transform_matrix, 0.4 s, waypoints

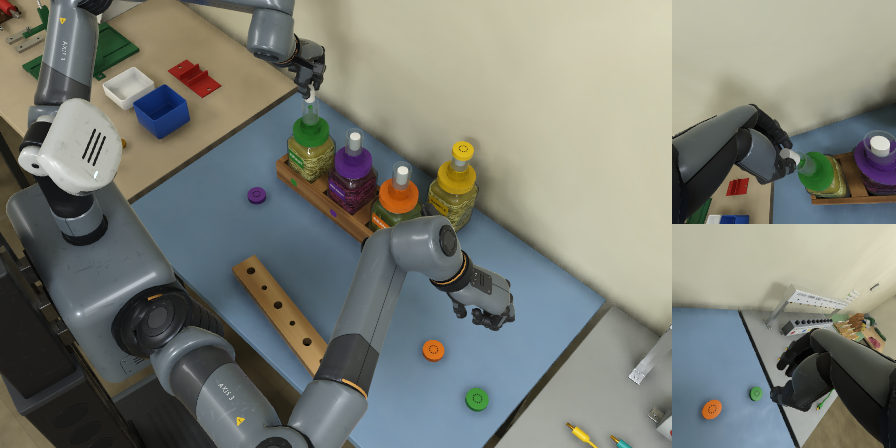R 500 -419 250, -1 0 -100, 71 -70 -1, 26, tips 17 26 124, 25 68 124, 6 68 125, -13 40 66. L 558 139 285, 1 -1 -100, -87 -50 -1, 13, tips 17 -32 123, 25 -61 125, 6 -62 124, -14 -43 56. Base. Camera -1 -706 1207, 35 47 -81, 81 -58 1
right matrix: 0.701 0.713 -0.014 0.500 0.713 -0.701 0.000 -0.419 -0.010 -0.010 -1.000 0.250; gripper: 0.026; thumb: 0.017 0.026 0.124; index: 0.025 0.068 0.124; middle: 0.006 0.068 0.125; ring: -0.013 0.040 0.066
left matrix: 0.500 -0.866 0.011 0.558 -0.866 -0.500 -0.006 0.139 0.010 -0.007 -1.000 0.285; gripper: 0.013; thumb: 0.017 -0.032 0.123; index: 0.025 -0.061 0.125; middle: 0.006 -0.062 0.124; ring: -0.014 -0.043 0.056
base: 0.000 0.000 0.000

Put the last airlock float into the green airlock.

right thumb: 0.016 0.025 0.124; index: 0.025 0.067 0.124; ring: -0.013 0.041 0.066
left matrix: 0.500 -0.866 0.011 0.559 -0.866 -0.500 -0.005 0.140 0.010 -0.007 -1.000 0.282; gripper: 0.000; thumb: 0.017 -0.041 0.120; index: 0.025 -0.055 0.123; middle: 0.006 -0.057 0.123; ring: -0.013 -0.042 0.057
